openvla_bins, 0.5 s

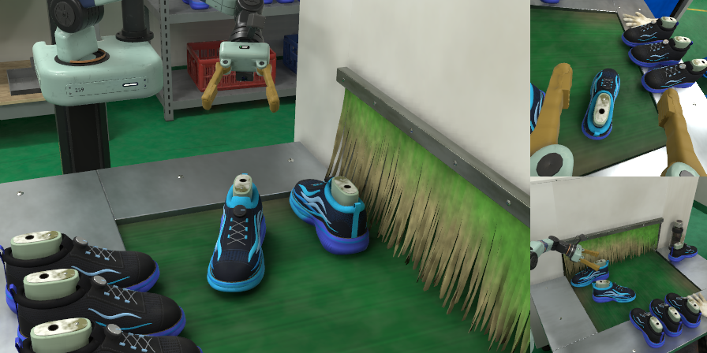R -42 -129 1251, -5 82 -57, -100 -4 3, 100. Camera 710, 2 -89 -46

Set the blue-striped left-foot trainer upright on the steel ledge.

127 156 143 128 128 128 255
